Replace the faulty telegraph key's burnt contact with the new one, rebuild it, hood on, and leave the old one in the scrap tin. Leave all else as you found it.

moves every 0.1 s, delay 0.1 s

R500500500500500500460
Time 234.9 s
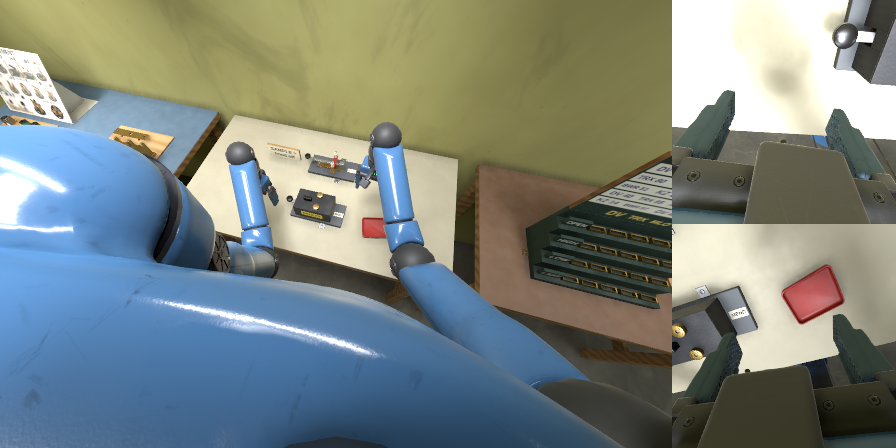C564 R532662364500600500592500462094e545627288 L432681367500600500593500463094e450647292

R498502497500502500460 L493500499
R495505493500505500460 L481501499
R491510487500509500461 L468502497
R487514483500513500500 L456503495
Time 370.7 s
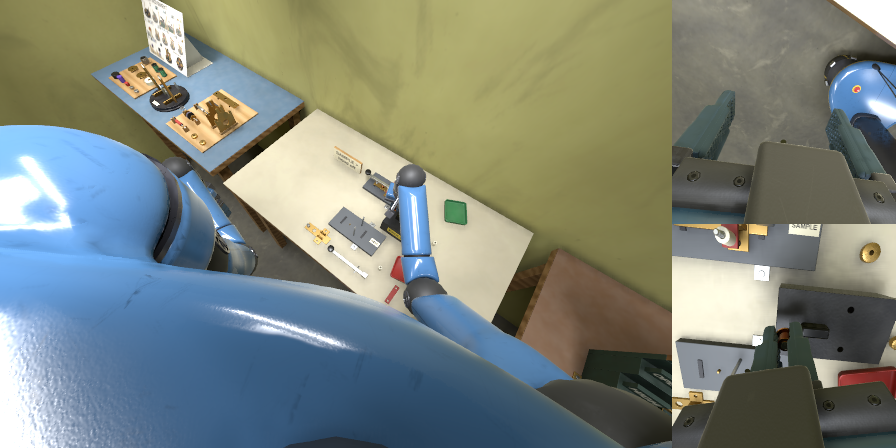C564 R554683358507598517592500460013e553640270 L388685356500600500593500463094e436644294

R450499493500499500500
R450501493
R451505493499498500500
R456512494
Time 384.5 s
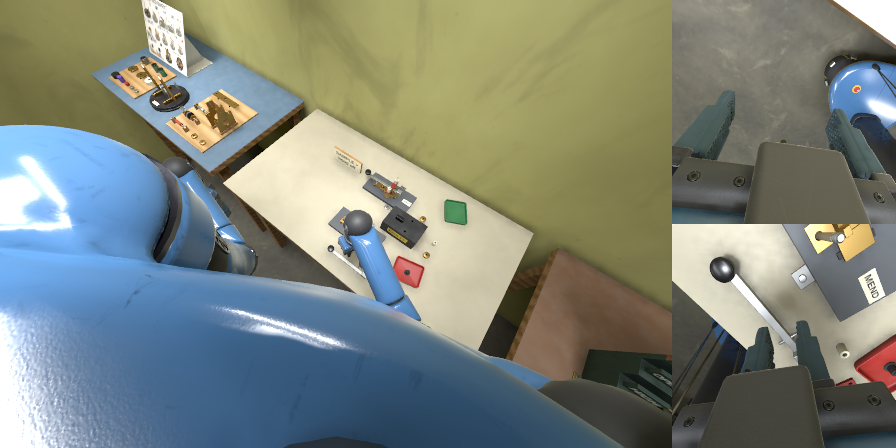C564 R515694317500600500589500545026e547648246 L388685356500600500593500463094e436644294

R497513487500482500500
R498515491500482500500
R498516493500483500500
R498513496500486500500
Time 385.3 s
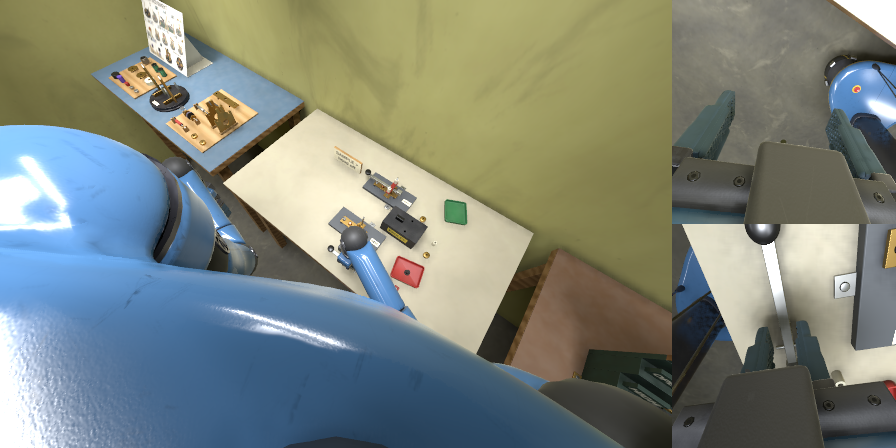C564 R513704311500600500563500578026e549649240 L388685356500600500593500463094e436644294

R501512500
R501522500
R500518499
R500509500
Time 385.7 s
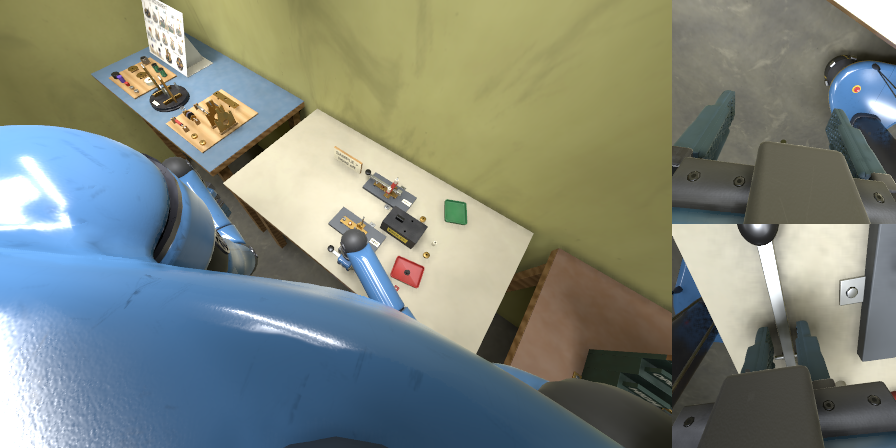C564 R514710311500600500563500577026e549649240 L388685356500600500593500463094e436644294

R500504500
hold
hold
R500500500500500500474
hold
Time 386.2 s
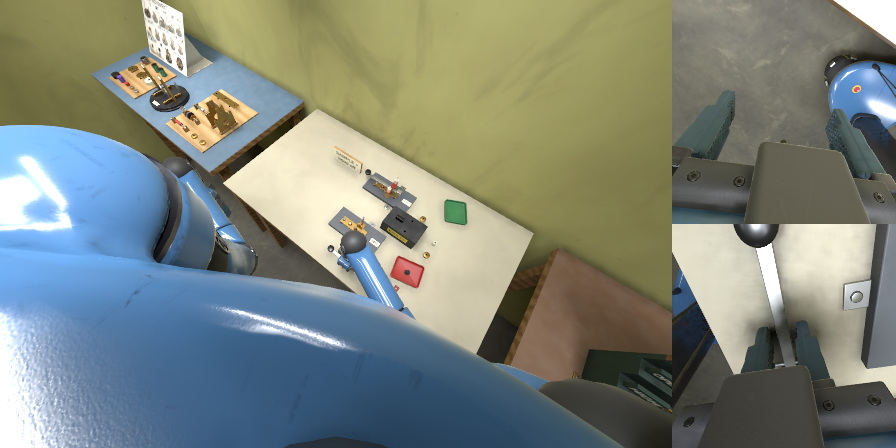C564 R514712311500600500563500577026e549649240 L388685356500600500593500463094e436644294

hold
hold
hold
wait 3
R500496499
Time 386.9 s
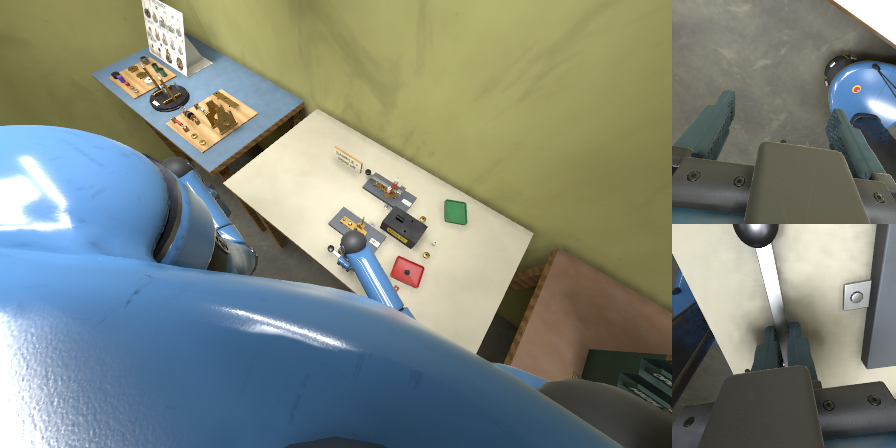C564 R514712311500600500563500577012e549649240 L388685356500600500593500463094e436644294

R500490500
R500476504
R500463508
R501458518
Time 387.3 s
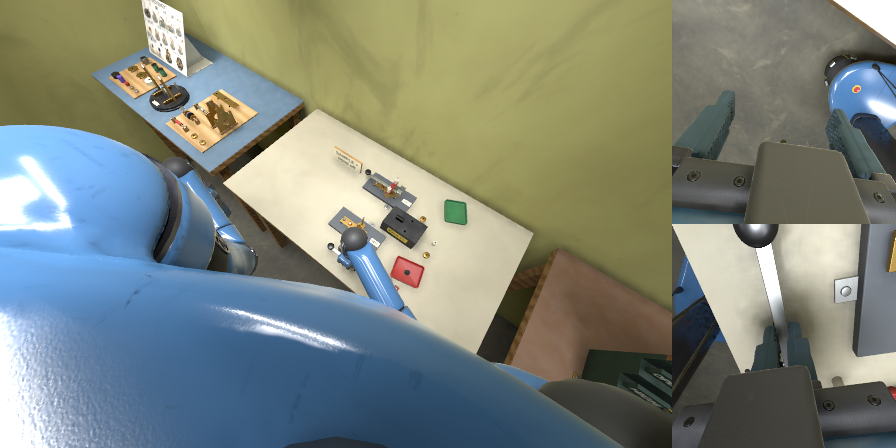C564 R514705312500600500563500577012e549649240 L388685356500600500593500463094e436644294

R502460529
R503467538
R503476545
R503484549500501500500
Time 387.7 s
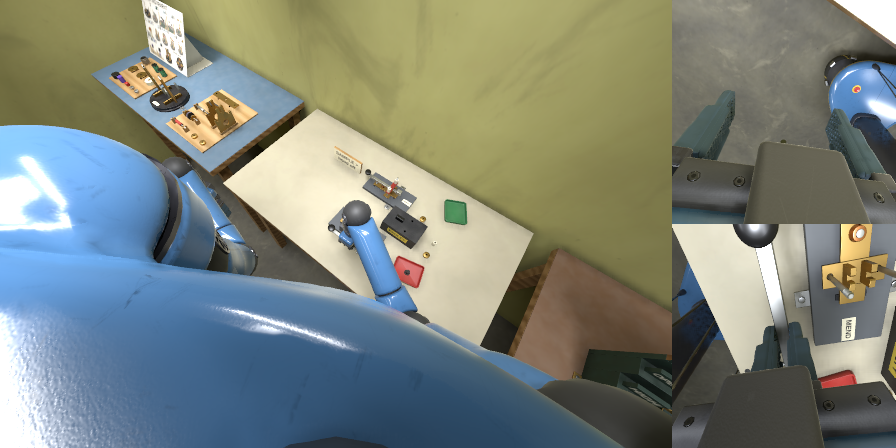C564 R515689326500600500563500577012e545646252 L388685356500600500593500463094e436644294

R503491550
R503499546
R503507539
R501518523
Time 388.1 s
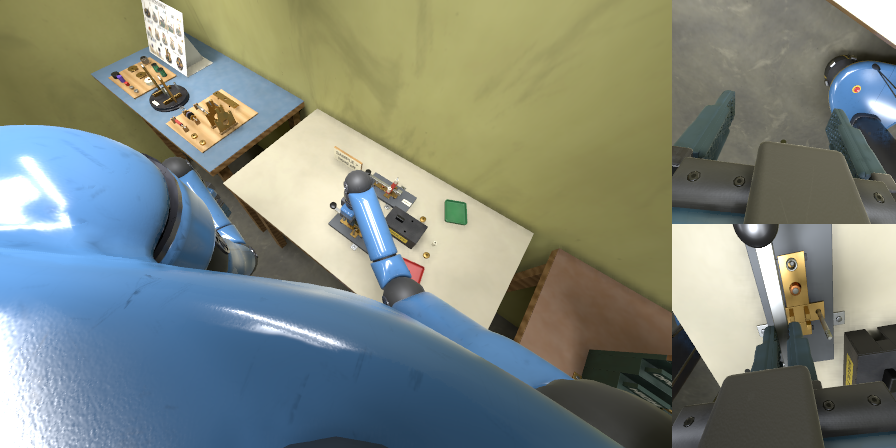C564 R516687347500600499564500577012e541638270 L388685356500600500593500463094e436644294

R500526507
R500525499
R500518498
R500509499
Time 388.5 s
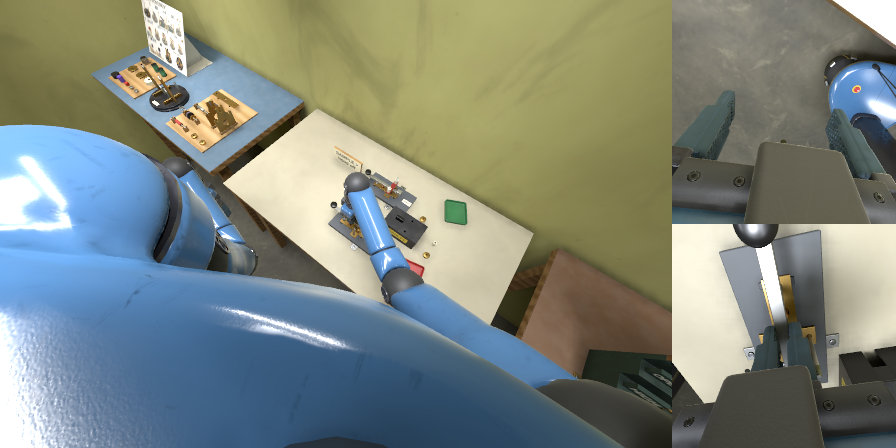C564 R516696351500600500564500577012e540635275 L388685356500600500593500463094e436644294

hold
hold
hold
R500503499
R500507499
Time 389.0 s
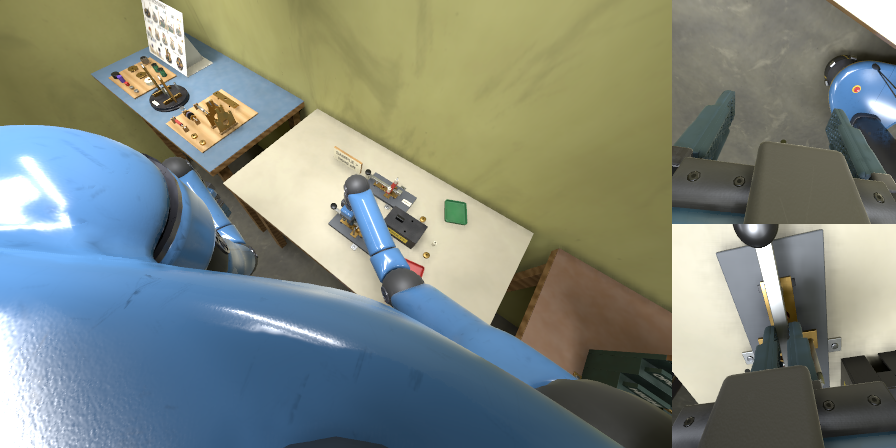C564 R516699351500600500564500577012e540636275 L388685356500600500593500463094e436644294

R500509499
R500508500
hold
hold
